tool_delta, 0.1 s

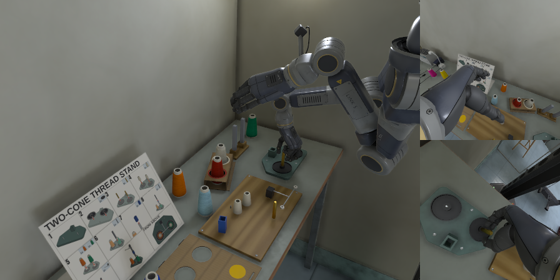R 278 793 1167, -32 93 19, 79 38 -48, 26, tips 15 26 124, 24 67 126, 6 67 125, -10 40 66, -21 39 59. L 115 412 875, -15 80 58, 98 4 19, 96, tips 15 12 123, 21 -106 124, 4 -106 125, -13 -107 122, -28 -104 102. Base. Camera 865, -1 53 85, 100 2 0

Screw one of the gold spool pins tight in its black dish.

R500500501500497493500t500501500i500499500m500500500r500500499l499500500 L500500500 B500500500
